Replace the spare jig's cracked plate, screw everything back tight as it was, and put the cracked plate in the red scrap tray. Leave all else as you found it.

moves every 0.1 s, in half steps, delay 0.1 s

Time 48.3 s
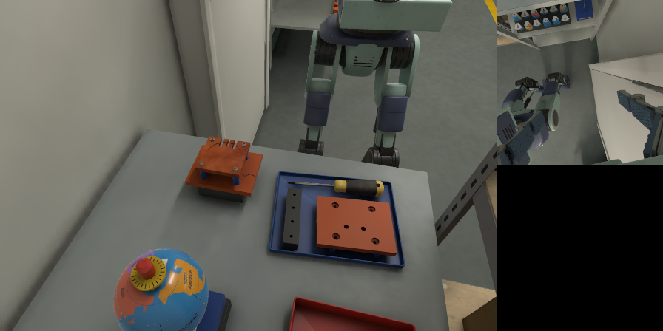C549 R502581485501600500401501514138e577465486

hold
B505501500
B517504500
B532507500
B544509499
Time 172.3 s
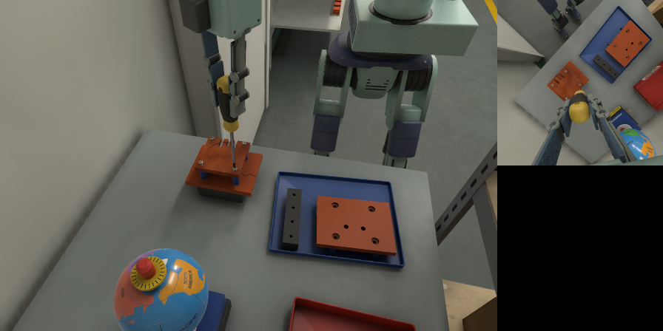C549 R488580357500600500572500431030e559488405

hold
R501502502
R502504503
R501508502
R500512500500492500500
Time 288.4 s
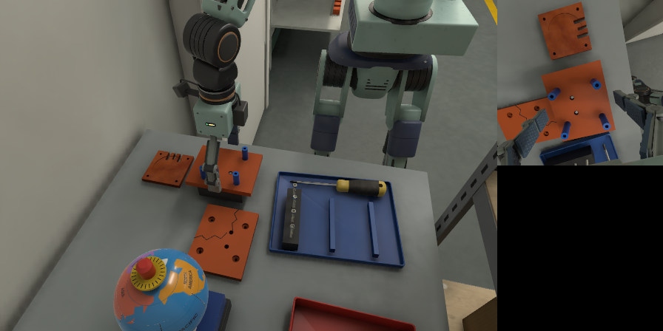C549 R482630368499600500523500597128e529501417

R479468506
R457486511
R431502519
R413518525e452548517
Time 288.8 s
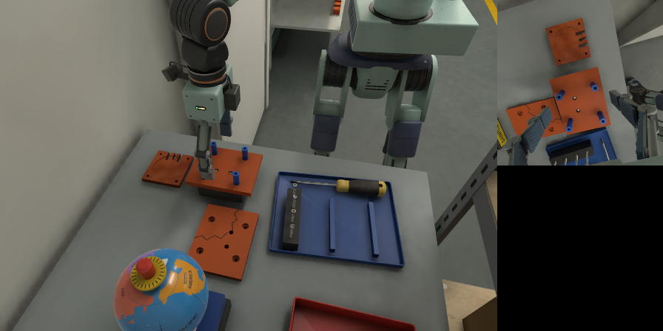C549 R476624370500600500523500597110e526503419

R407530528
R410538528498502501500
R417542525498502501500
R434544519
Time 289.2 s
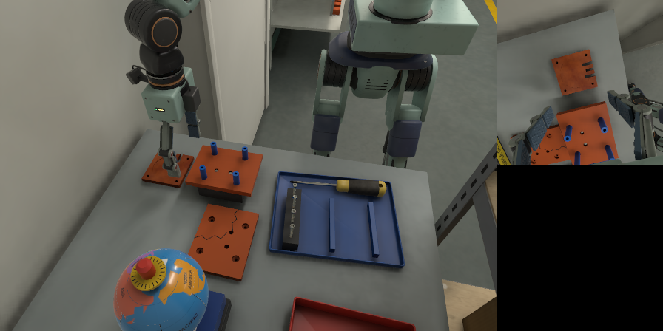C549 R456631376500600500524500597110e515518422

R456544512
R475536507
R488522501
R497510500
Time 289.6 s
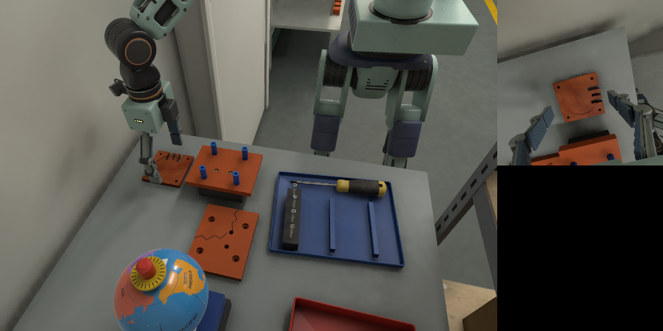C549 R447639378500600500524500597110e511527421

hold
hold
R500500500
hold
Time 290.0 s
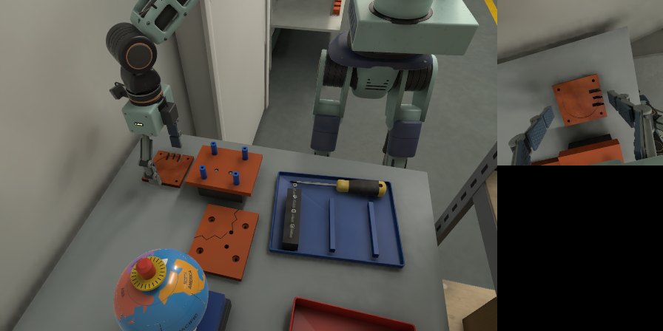C549 R447640378500600500524500597110e511527421

R500506500
R500514500
R500520500500502500500
R498518501
R498512501500500500500
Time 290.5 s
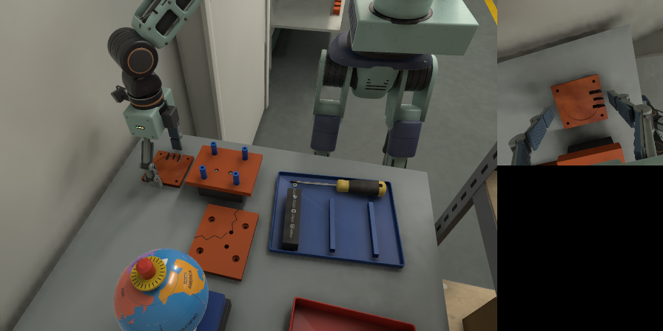C549 R447643378500600500525500597110e511530421

hold
R500502500
R500500500500500500470
hold
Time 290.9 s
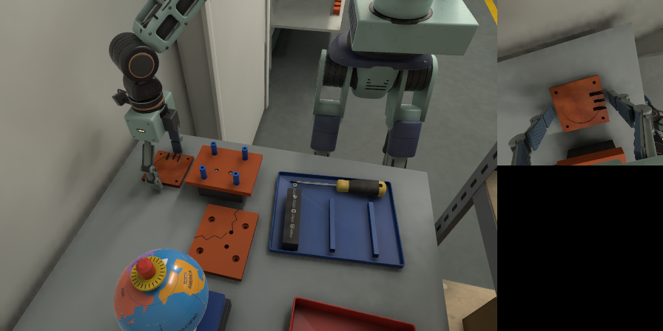C549 R447644379500600500525500597109e511530421

hold
hold
hold
hold
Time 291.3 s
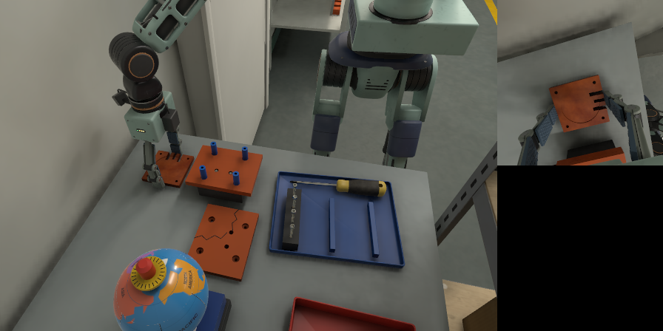C549 R447644379500600500525500597093e511530421

hold
R500494500
R502482499
R504456499
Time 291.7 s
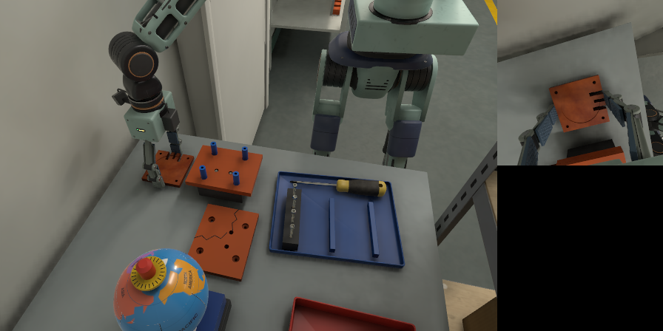C549 R447643378500600500525500597093e511529421

R510432497
R523418494
R538420490
R553430483e533432510
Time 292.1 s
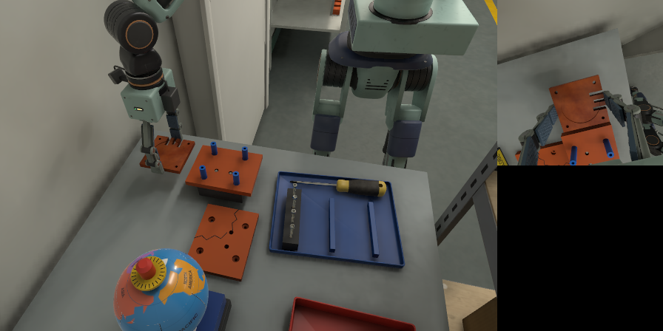C549 R452627377499600500525500597093e516515422

R568440479
R577456478
R584470474
R587488475
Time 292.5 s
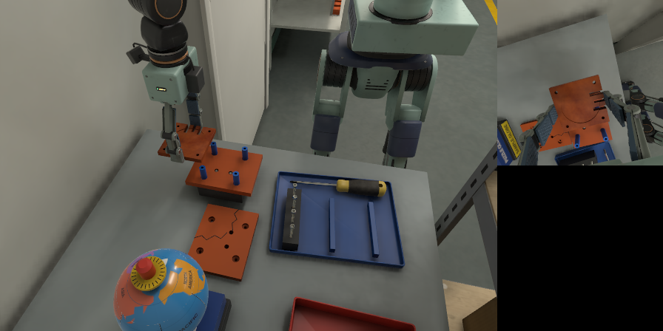C549 R469616372499600500525500597093e526501422

R579504478
R558518483499498498500
R535526490
R516524495
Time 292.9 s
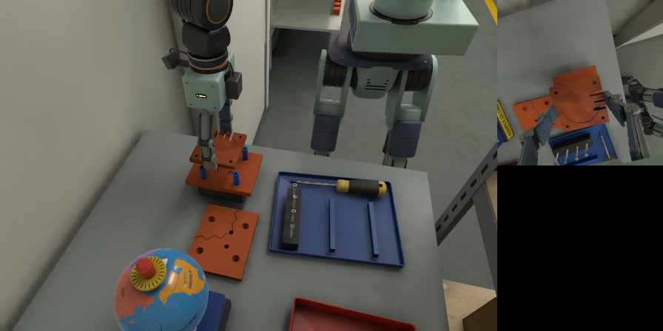C549 R482619369500600500524500597093e531497420

R504514499
R500506500
hold
hold
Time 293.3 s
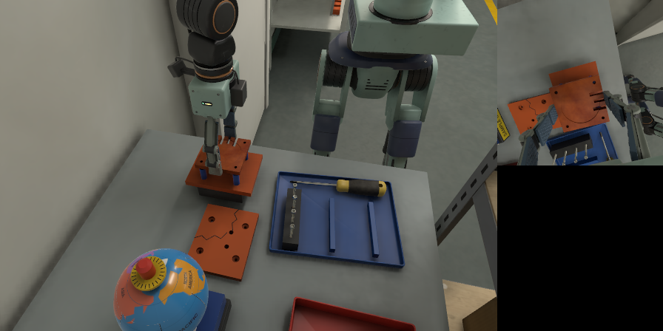C549 R482621368500600499524501597093e531498419

hold
R500504500
R499508498
R499508498
R500506500
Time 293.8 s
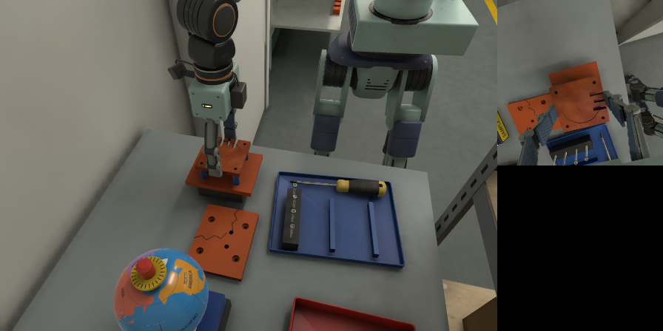C549 R482623368500600500524500597093e530499419

R500504500
R500502500500500500517
hold
hold
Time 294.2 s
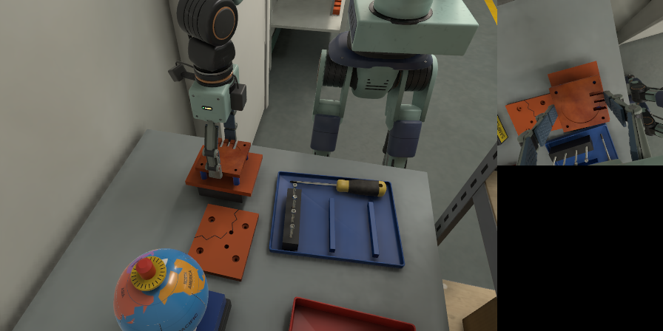C549 R482623368500600500524500597105e530499419

R500500500
R500498500
R500488500
R502478499500500500460
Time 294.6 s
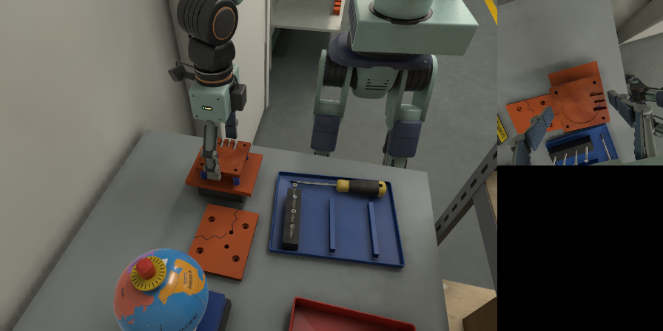C549 R482623368500600500524500597110e530498419

R515470493500500500460
R533470487500500500460
R557476475500500500460e529474498
R580486465500500500460e535476490
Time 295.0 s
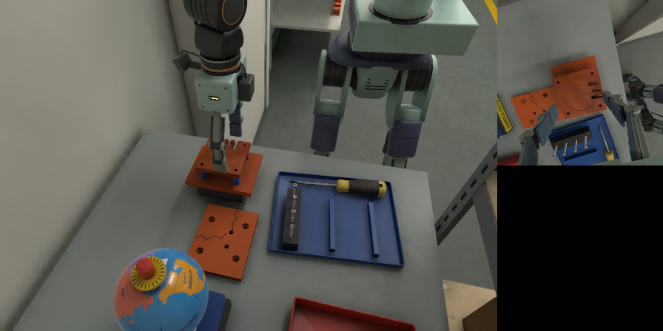C549 R490616365500600499524501597079e535493419

R590496462500500500460e539478482
R594504461502500499460e540484476
R588514463502500499471e535492473
R581522467e527498473
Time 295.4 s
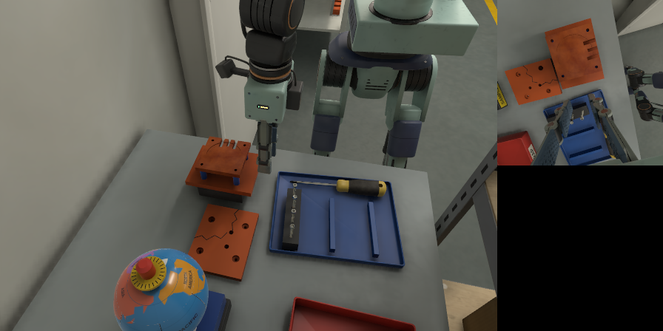C549 R510617357500600500524500597022e544490414

R560528476
R540532483
R518526491
R504514499
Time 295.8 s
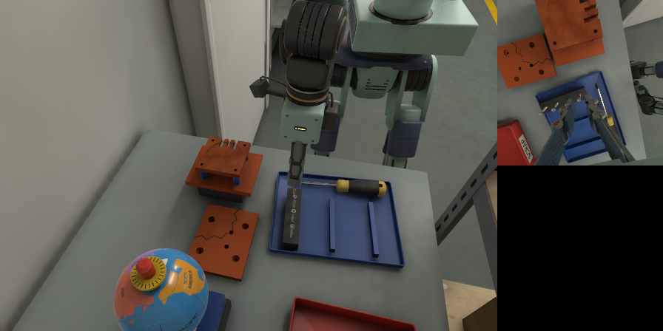C549 R519623353500600500524500597022e546491409

hold
R498502501
hold
hold
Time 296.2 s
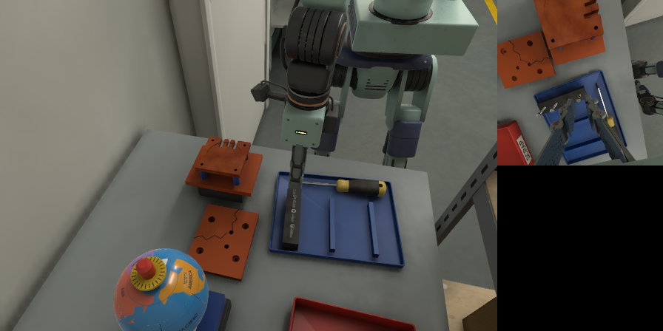C549 R519624353500600500524500597022e546492409

R498508501
R497516500
R497516500
R500512500
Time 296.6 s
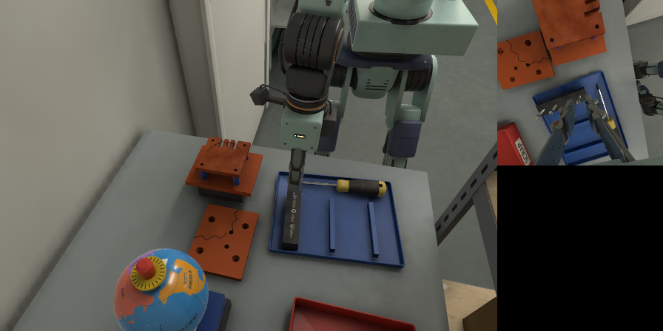C549 R518627353500600500524500597022e545493408

R500508500
hold
hold
R500500500499500498478
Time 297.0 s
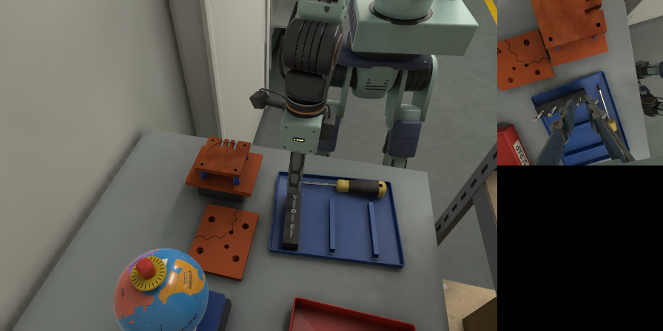C549 R518628353500600500524500597022e545494408

hold
R500500500500500500500
hold
hold
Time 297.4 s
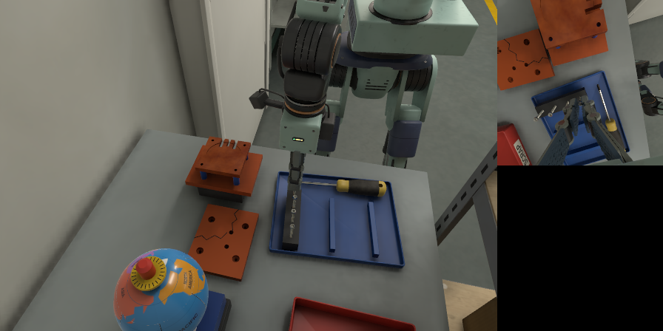C549 R518628353500600500524500597008e544494408

hold
R500498500
R500490500
R500480500
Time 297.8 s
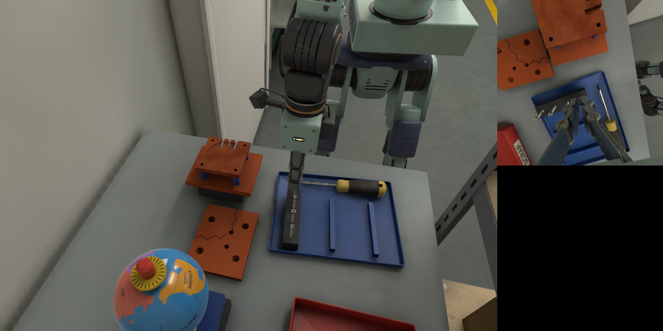C549 R518627353500600500524500597007e545493408

R501468502
R498460501
R487456503
R470452504
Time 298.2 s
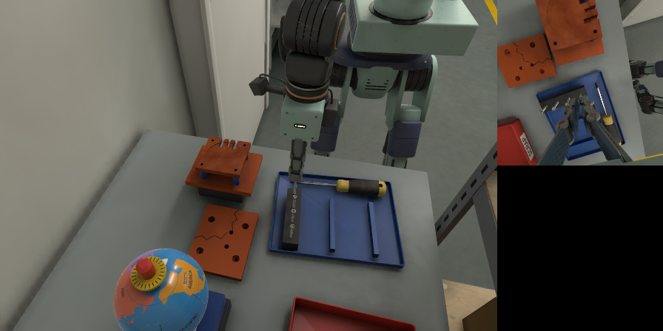C549 R517618353500600500524500597007e547489412

R451446506
R435442508
R425448511
R423454512501500502500e474506518
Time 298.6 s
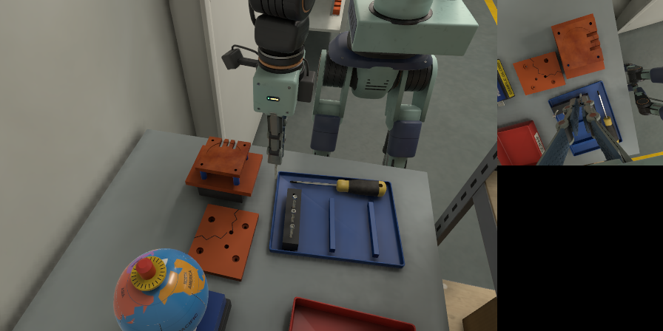C549 R504606355501600500524500597007e544488416

R429464510
R438478508
R458496505
R472508504
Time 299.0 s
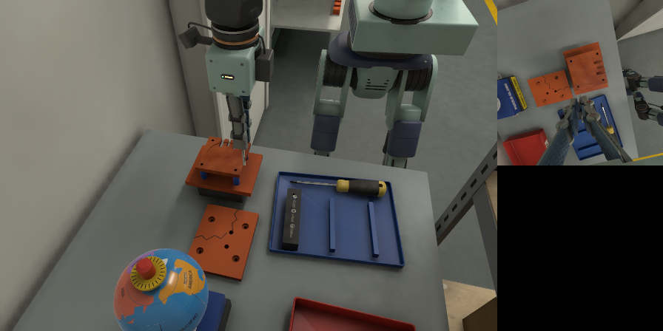C549 R491601357501600500524500597007e539491418

R487512503
R496512501
hold
R502502499
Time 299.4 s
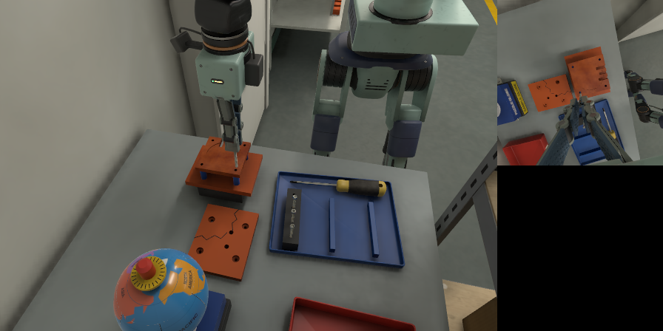C549 R489604357500600500524500597007e538492417

hold
hold
R499502498498500501500
R497506500498500504500
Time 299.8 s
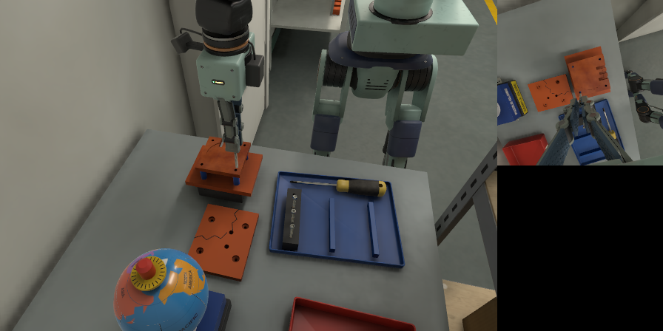C549 R489604357500600500524501597007e538492418

R498508501
R500508500498500501500
R500512500
R501516502
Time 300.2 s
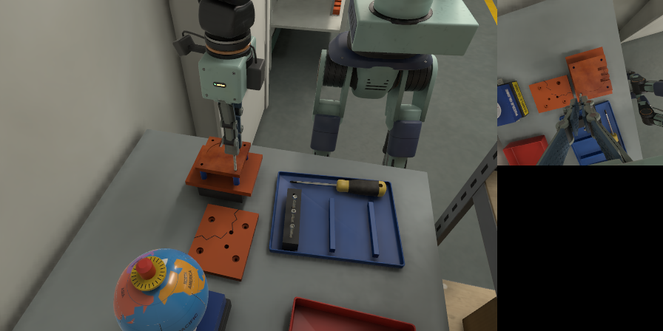C549 R489606357498600499524502597007e538492417

R502516499
R500514497
R500508500
hold
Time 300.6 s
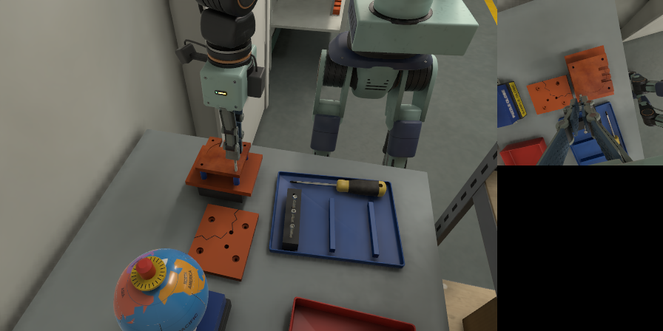C549 R489609357498600499524502597007e537493417

hold
hold
R498508501
R497518502
R498528501
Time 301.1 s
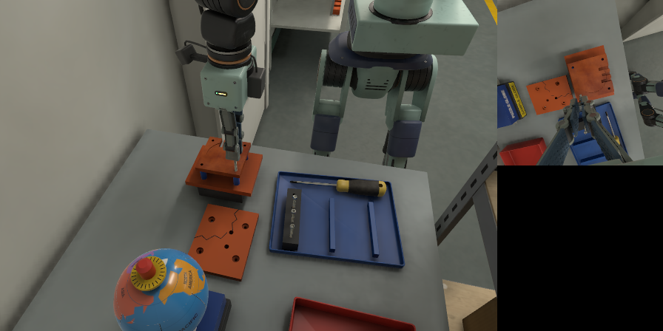C549 R489610357498600499524502597007e537494416

R498534501
R498534501
R498530501
R500522500
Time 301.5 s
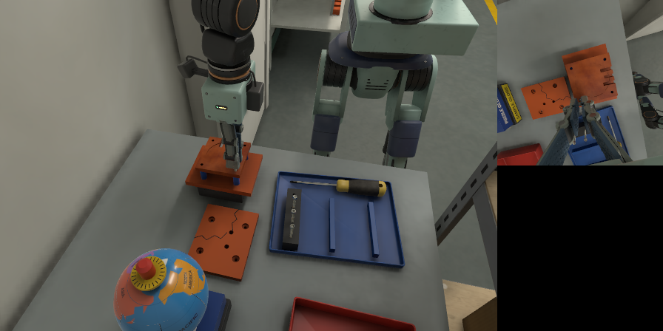C549 R489617358498600499524502597007e535497414

R500514500
hold
hold
hold
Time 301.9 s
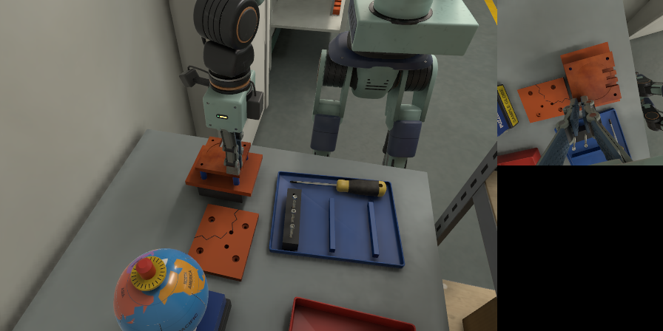C549 R489620358498600499524502597007e534498414

hold
R500500500500500500510
hold
hold
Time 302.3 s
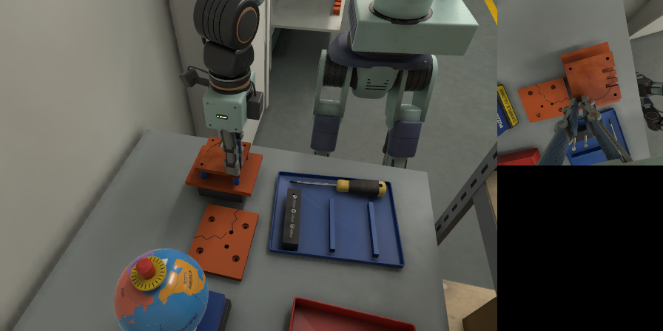C549 R489620357498600498524502597018e534498414

hold
R500498500
R500492500
R504484499500500500504
R518478494
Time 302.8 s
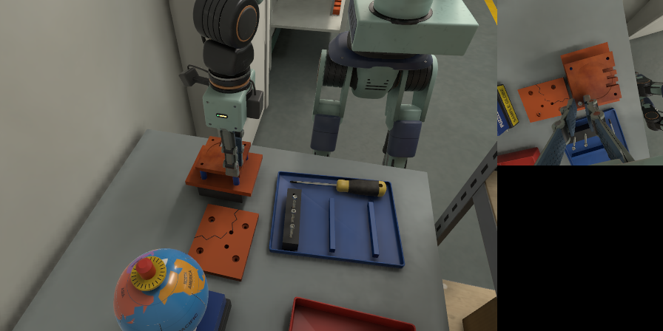C549 R489619358498600499524502597018e535497414

R536476484
R563488470502500499500e525484490
R589502461e531488481
R595516458502500499500
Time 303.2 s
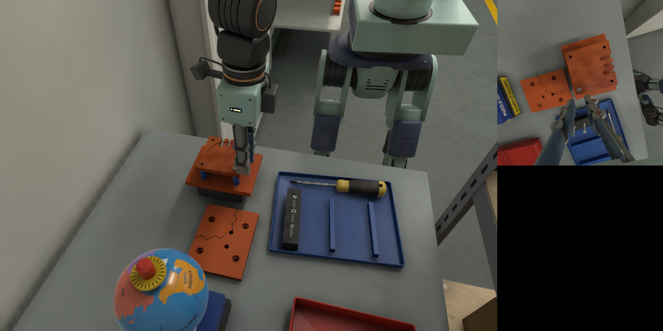C549 R499615353499600499524501597022e541493412

R589524461500500497500
R569532471
R545536480
R521528491
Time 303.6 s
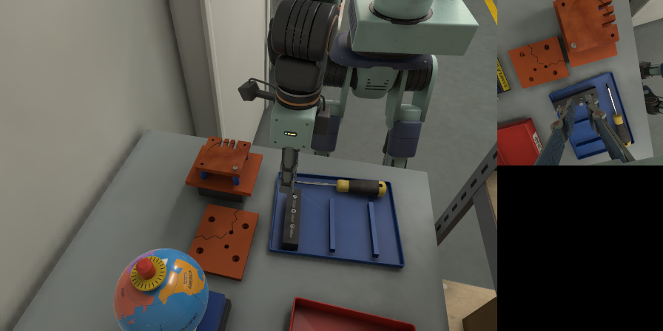C549 R516621346499600500524500597022e546494406

R506514498
R500506500
hold
hold
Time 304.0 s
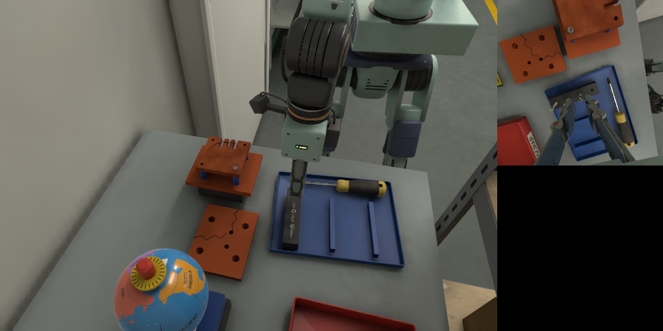C549 R518624345500600500524500597022e546495405

hold
R498506501499500496500
R496514501498500494500
R496518501499500496500
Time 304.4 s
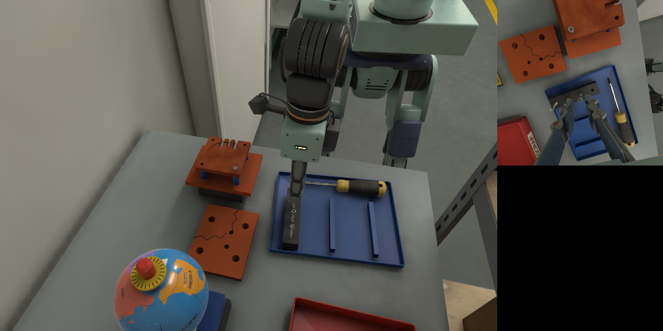C549 R518625345502600499524501597022e544497405

R500514500
R502508499
hold
hold
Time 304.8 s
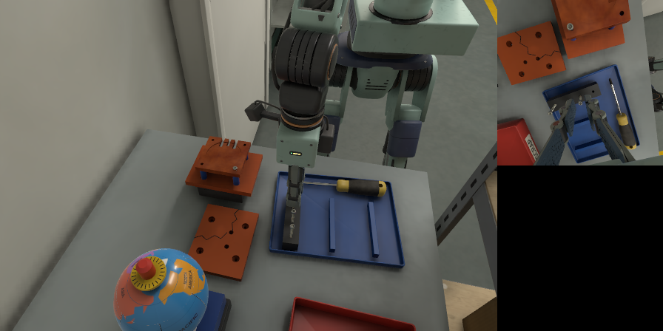C549 R517627345503600499524500597022e543498404

R498500501500500500478
hold
hold
hold
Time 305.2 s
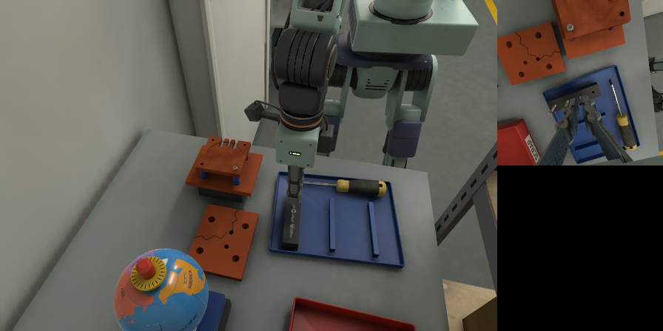C549 R517627345503600499524500597008e543498404

hold
hold
hold
R500490500
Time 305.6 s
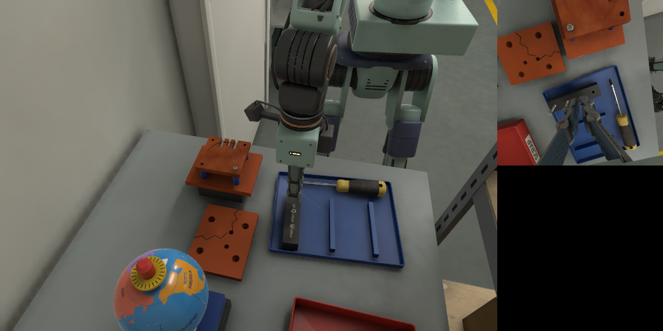C549 R517627345503600499524500597007e543498404

R500480500
R500468500
R498460501
R487448513
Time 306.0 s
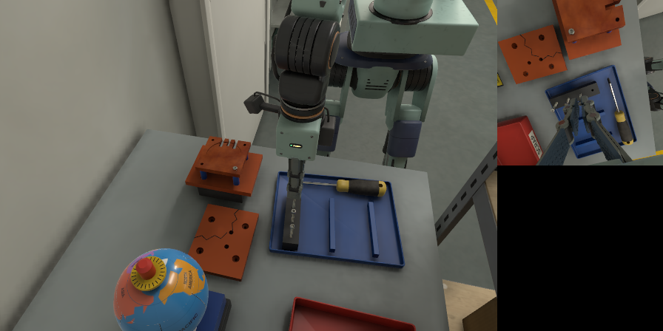C549 R517621345503600499524501597007e545494407

R470440526
R448440544501500502500
R432444556e487478551
R424452565
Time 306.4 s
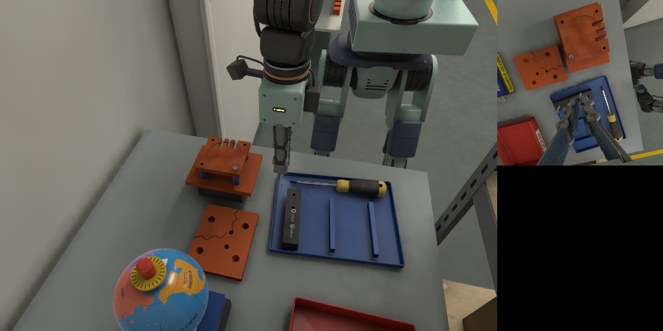C549 R507608354502600499524501597007e544488416

R419460569501500502500
R418468567
R418474567
R420484566501500502500
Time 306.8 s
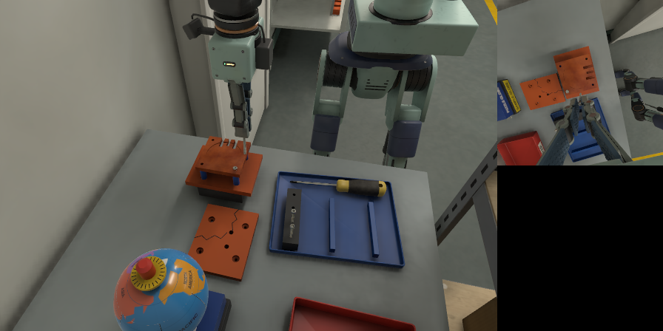C549 R489600369501600499524501597007e540487425

R426494561502500503500
R448510544
R467520526
R484520512
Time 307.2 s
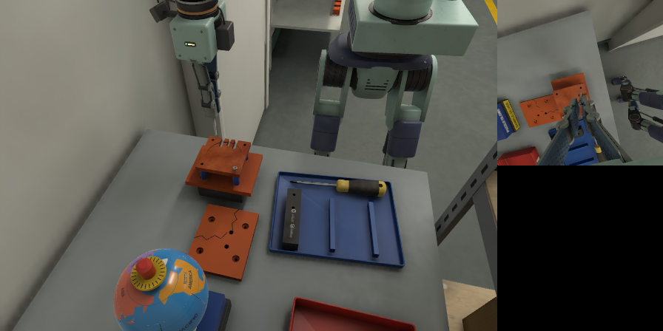C549 R477602379501600500524500597007e535489428

R494514505
hold
hold
hold
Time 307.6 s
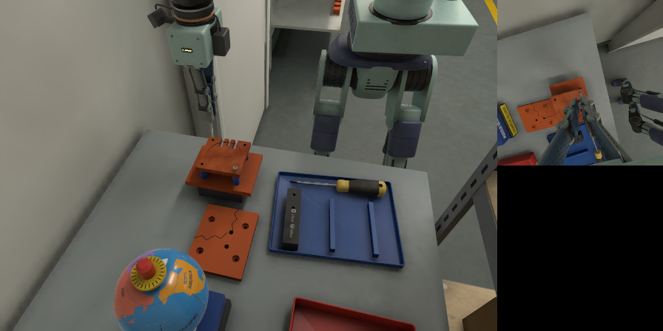C549 R476604379500600500524500597007e534490428

R500502500497500500500
R497506500494500499500
R498506501496500498500
R500508500
R502512499
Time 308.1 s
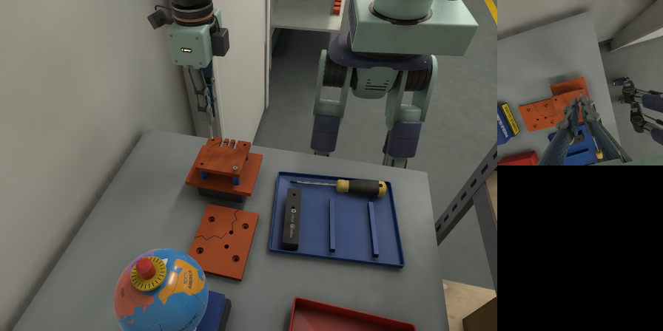C549 R476605379501600497524502597007e533490429

R500518500
R500518500e490506503
R500514500
hold
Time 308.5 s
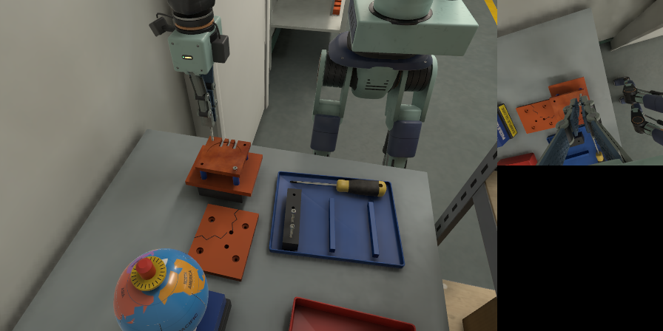C549 R476608379501600498524502597007e532491429

R500502500
hold
hold
R500508500
R499518498
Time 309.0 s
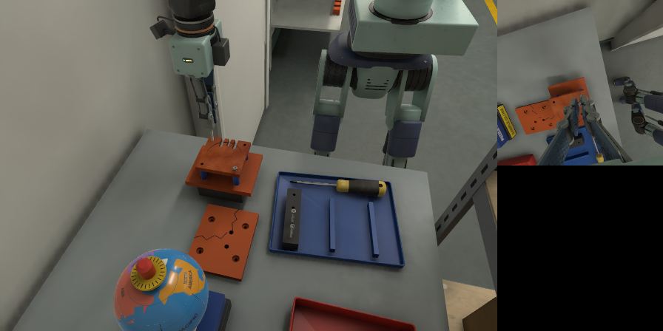C549 R476609379501600497524502597007e531492429

R499528498
R499534498
R500534500
R500530500
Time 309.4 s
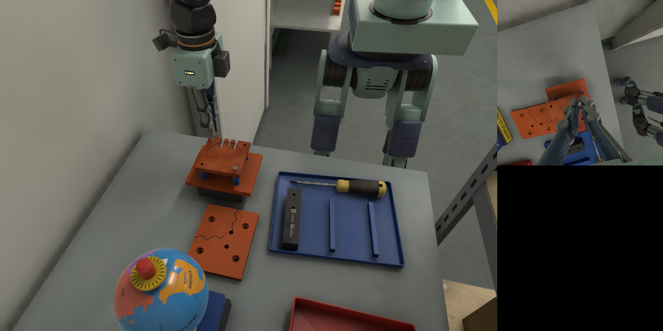C549 R476616379501600498524502597007e529495427

R500520500
R500512500
R500506500
hold
